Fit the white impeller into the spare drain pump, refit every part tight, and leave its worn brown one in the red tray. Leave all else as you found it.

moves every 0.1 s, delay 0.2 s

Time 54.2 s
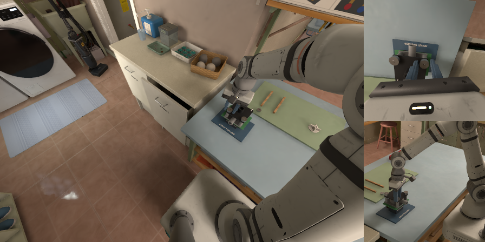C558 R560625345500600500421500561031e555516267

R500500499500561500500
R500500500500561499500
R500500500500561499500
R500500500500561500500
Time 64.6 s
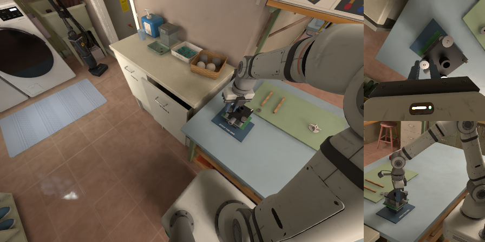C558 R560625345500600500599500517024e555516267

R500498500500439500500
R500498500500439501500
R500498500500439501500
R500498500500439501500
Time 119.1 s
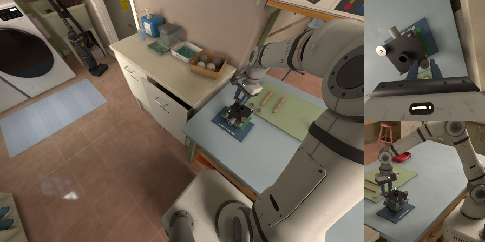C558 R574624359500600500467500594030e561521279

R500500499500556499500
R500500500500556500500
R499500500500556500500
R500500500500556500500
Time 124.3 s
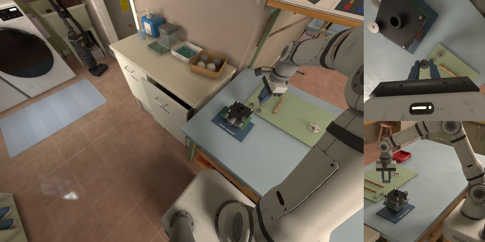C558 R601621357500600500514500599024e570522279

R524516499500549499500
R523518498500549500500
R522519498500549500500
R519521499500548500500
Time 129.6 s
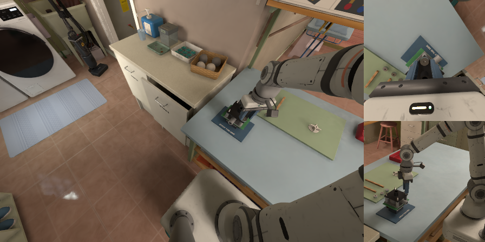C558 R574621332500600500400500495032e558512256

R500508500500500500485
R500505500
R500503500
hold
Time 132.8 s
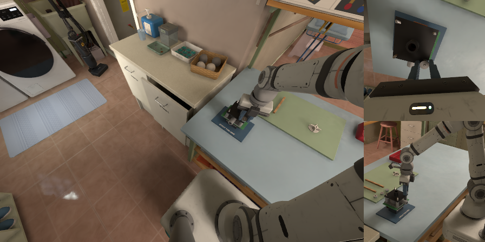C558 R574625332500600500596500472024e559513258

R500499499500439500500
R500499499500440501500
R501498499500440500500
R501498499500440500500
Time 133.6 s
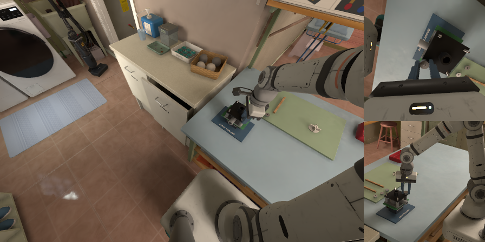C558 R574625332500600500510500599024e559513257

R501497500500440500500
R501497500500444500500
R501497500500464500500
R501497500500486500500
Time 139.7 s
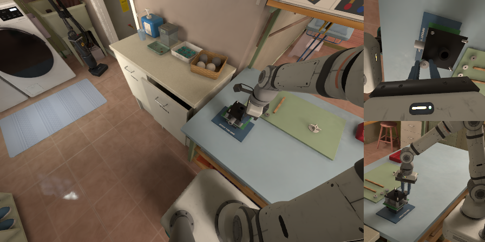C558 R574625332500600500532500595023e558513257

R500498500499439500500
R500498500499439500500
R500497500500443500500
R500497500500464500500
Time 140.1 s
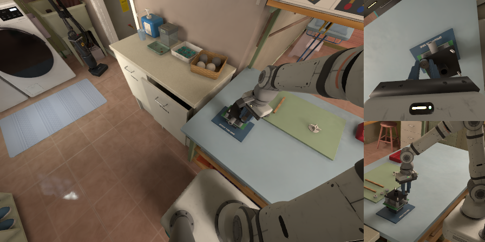C558 R574625332500600500447500585023e558513257

R500498500500486500500
hold
hold
R500499500500500500510
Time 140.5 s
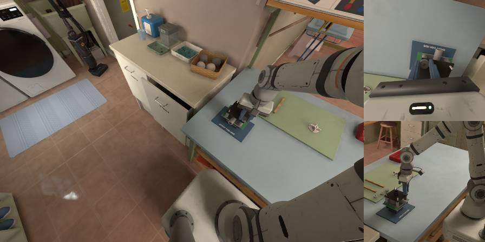C558 R574625332500600500411500545023e558513257

R500500500500503500507
R500500499500524500500
R500501499500547500500
R500500499500559500500
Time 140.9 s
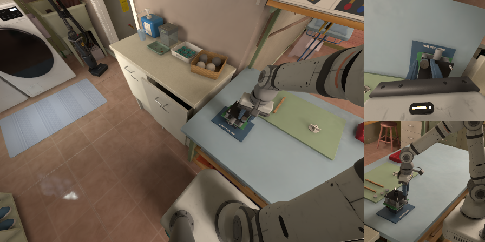C558 R574624332500600500411500546030e558513258

R500500500500561500500
R500500500500561500500
R500500500500561500500
R500500500500561500500
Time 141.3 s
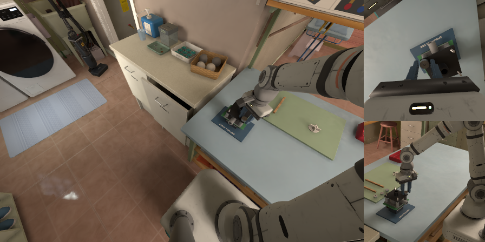C558 R574625332500600500468500595030e558513257

R500500500500561500500
R500500500500561500500
R500500500499561500500
R500500500499561500500
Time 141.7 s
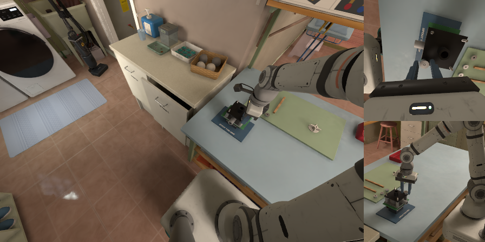C558 R574625332500600500553500585030e559513257

R500500500500561500500
R500500500500561499500
R500499500500561500500
R500500500500561500500
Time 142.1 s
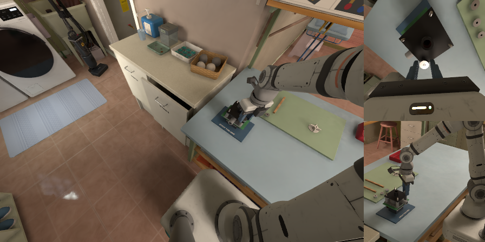C558 R574625332500600500599500512030e559513258

R500500500500561500500
R500500500500561500500
R500499500500561500500
R500500499500561500500
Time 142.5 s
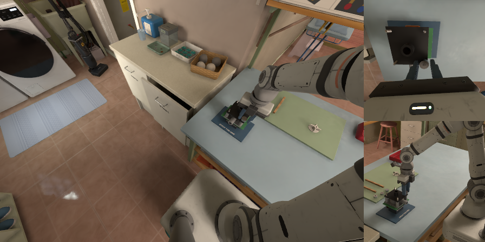C558 R574625332500600500572500431030e559513258

R500500500500561500500
R500500500500561500500
R500499500500561500500
R500499500500561499500
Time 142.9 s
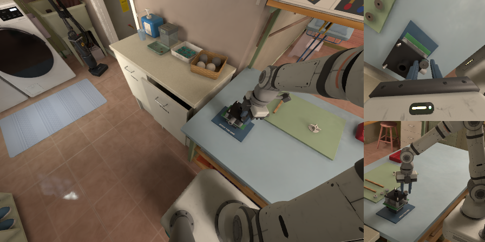C558 R574625332500600500492500400030e559513258

R500500500500561499500
R500500500500561500500
R500500500500557500490
R500500500500536500500
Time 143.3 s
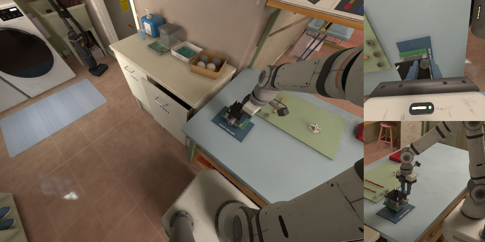C558 R574625332501600500418500443030e559513258

hold
hold
R500500500500496500500
R500500500500475500500
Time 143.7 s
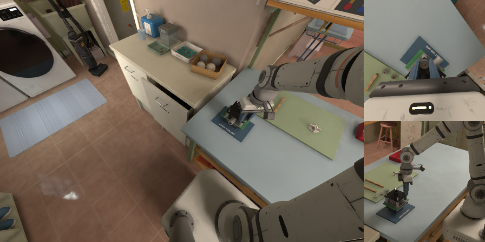C558 R574625332500600500400500494023e559513258

R500500500500453500500
R500500500500441500500
R500500500500439500500
R500500500500439500500
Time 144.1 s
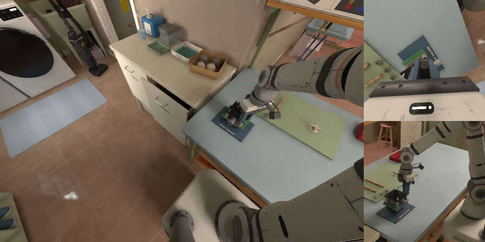C558 R574625332500600500408500461023e558513258

R500500500500439501500
R500500500500439501500
R500500500500439500500
R500500500500439500500
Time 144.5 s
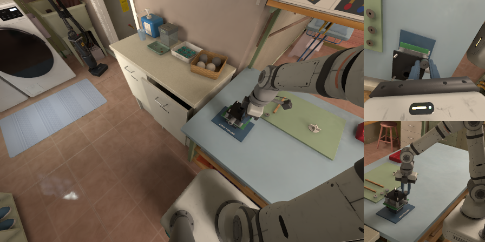C558 R574625332500600500462500408023e558513258

R500500500500439500500
R500500500500440500500
R500500500500440500500
R500500500500439500500
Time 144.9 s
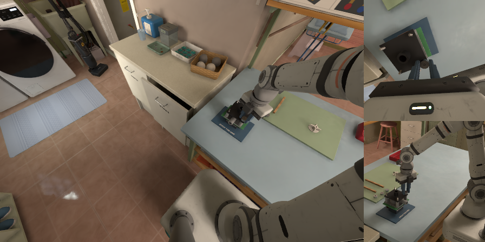C558 R574625332500600500557500418022e559513258

R500499500500439500500
R500499500500439500500
R500499500500439500500
R500499500500439500500
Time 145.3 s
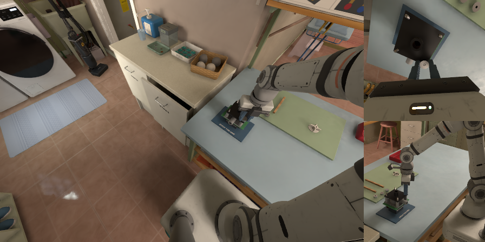C558 R574624332500600500600500491022e558513257

R500499500500439501500
R500499500500439501500
R500498500500439500500
R500498500500439500500
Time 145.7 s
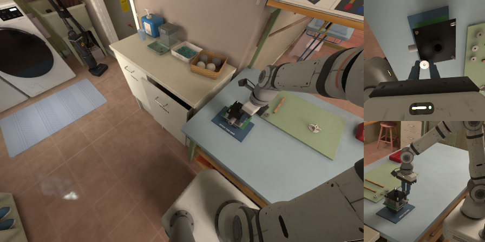C558 R574624332500600500570500572023e558513257

R500498500500439500500
R500498500500439500500
R500498500500439500500
R500497500500439500500
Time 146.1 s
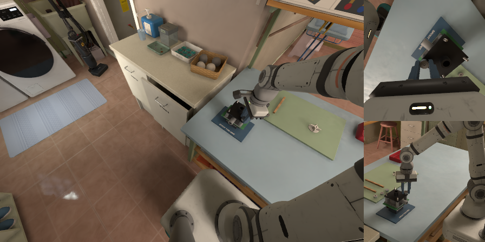C558 R574624332500600500489500599022e558513257

R500497500500443500500
R500497500500464500500
R500497500500486500500
hold
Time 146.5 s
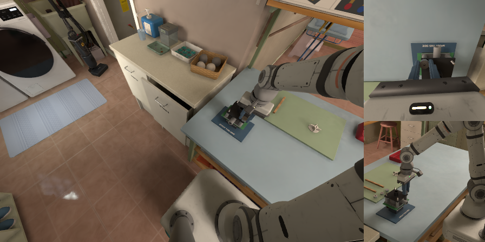C558 R574624332500600500417500556022e558513257

hold
R500499500500500500508
R500500500500504500500
R500500500500524500500
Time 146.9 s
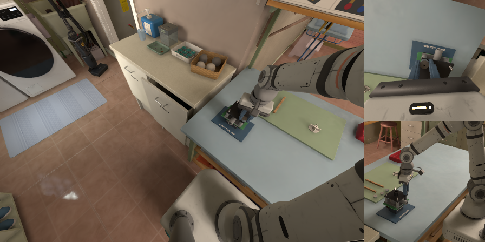C558 R574624332500600500411500545022e558513257

R500500500500547500500
R500500500500559500500
R500500499500561500500
R500500499500561500500
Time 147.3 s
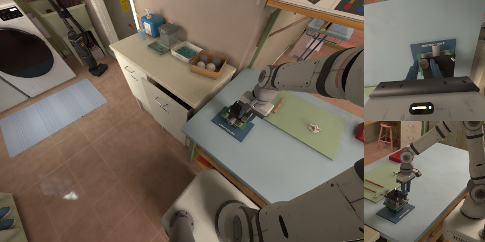C558 R574624332500600500431500572031e558513257

R500500500500561500500
R500500500500561500500
R500500500500561500500
R500500500500561500500
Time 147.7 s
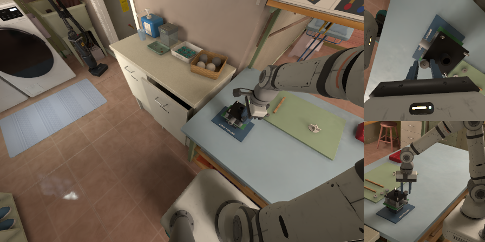C558 R574624332500600500523500597030e558513257

R500500500500561500500
R500500500499561500500
R500500500499561500500
R500500500500561500500
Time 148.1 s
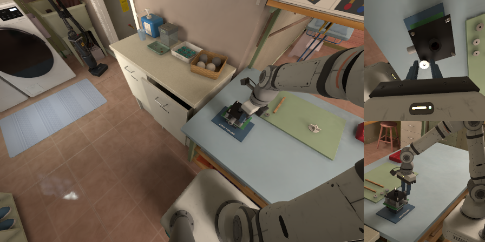C558 R574624332500600500590500544030e558513257

R500500499500561500500
R500499499500561500500
R500499500500561500500
R500500500500561499500
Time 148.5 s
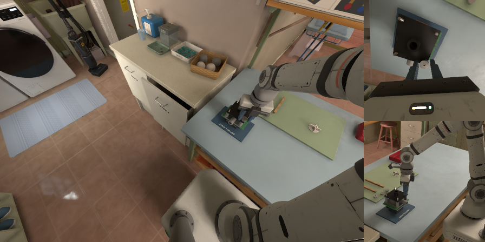C558 R574625332500600500595500468030e559513258

R500500500500561500500
R500500500500561500500
R500500500500561500500
R500500500500561500500
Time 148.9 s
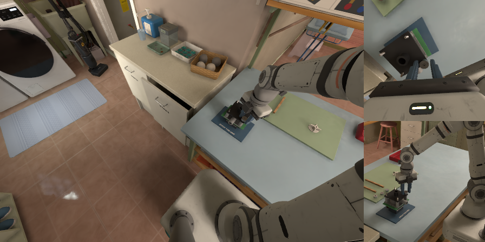C558 R574624332500600500525500403030e559513257

R500500500500561500500
R500499500500561500500
R500499500500561500500
R500500500500561499500
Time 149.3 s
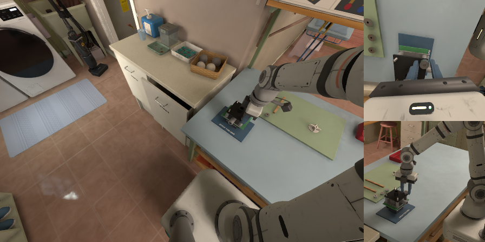C558 R574625332500600500450500414030e559513257

R500500500500557499489
R499500500500536500500
hold
hold
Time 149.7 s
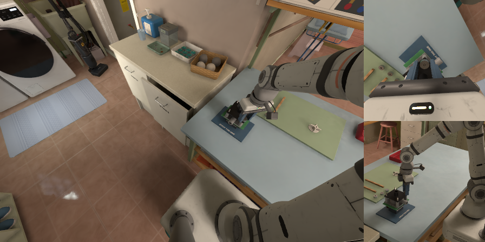C558 R574624332500600500402500482030e558513257

R500500500500496500500
R500500500500475500500
R500500500500453500500
R500500500500442500500
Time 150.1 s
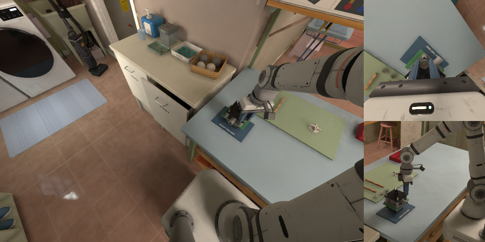C558 R574624332500600500401500488023e558513257

R500500500500439500500
R500500500500439500500
R500500500500439500500
R500500500500439500500
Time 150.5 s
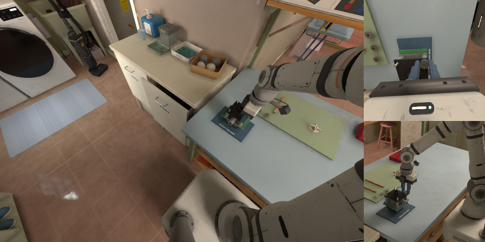C558 R574624332500600500434500425023e558513257

R500500500500439501500
R500500500500439500500
R500500500500439500500
R500500500500439500500
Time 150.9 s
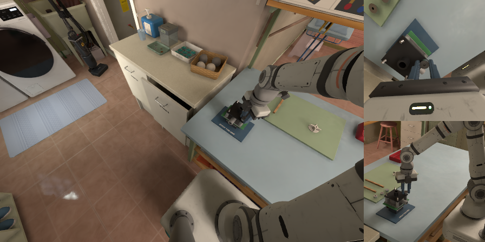C558 R574624332500600500516500401023e558513257

R500500500500439500500
R500499499500439500500
R500499499500440500500
R500499499500440500500
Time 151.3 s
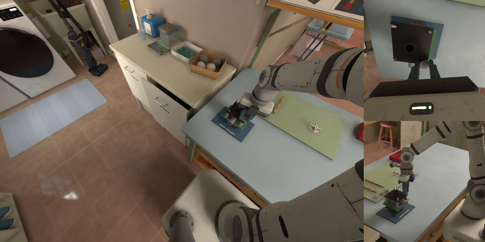C558 R574624332500600500592500460023e558513257

R500499499500439500500
R500499499500439500500
R500499499500439500500
R500498499500439500500
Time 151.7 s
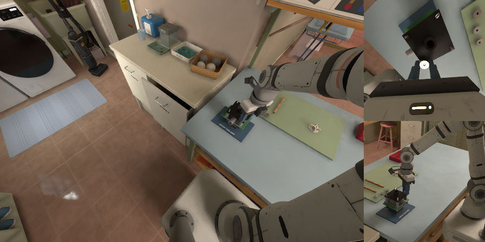C558 R574624332500600500589500545023e558513257

R500498499500439500500
R500498500500439500500
R500498500500439500500
R500498500500439500500
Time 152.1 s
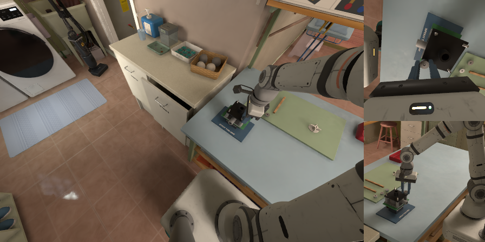C558 R574624332500600500532500595023e558513257

R500497500500439500500
R500497500500439500500
R500497500500443500500
R500497500500464500500
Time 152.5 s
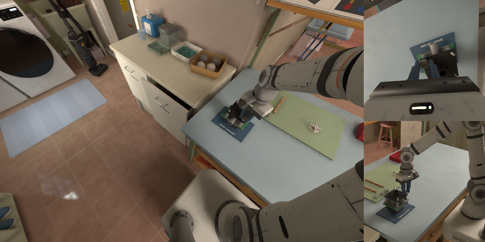C558 R574624332500600500438500579023e558513257

R500497500500486500500
hold
hold
R500498500500500500510
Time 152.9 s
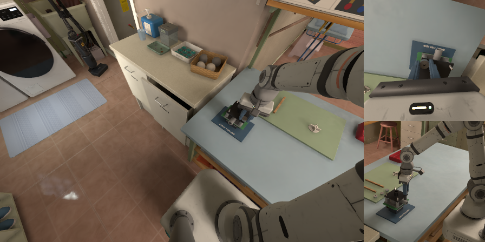C558 R574624332500600500411500545023e558513257

R500499500500503500508
R500500500500524500500
R500500500499547500500
R500500499499559500500
R500500499500561500500
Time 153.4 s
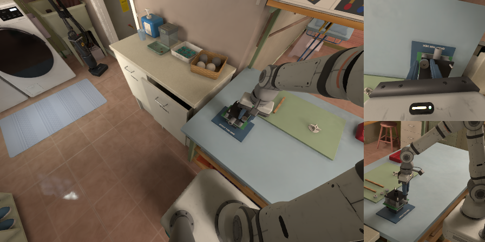C558 R574624332500600500417500556031e558513257

R500500499500561499500
R500500500500561500500
R500500500500561500500
R500500500500561500500
